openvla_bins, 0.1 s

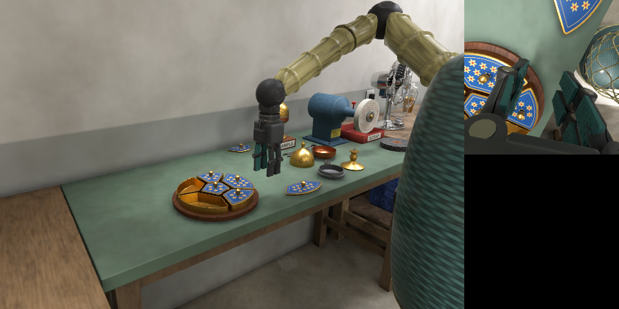R 110 39 1010, -1 94 34, 62 27 -73, 45. Base. Camera 499, -1 -94 -34

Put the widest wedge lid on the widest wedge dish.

146 125 139 129 121 126 104 128 128 128
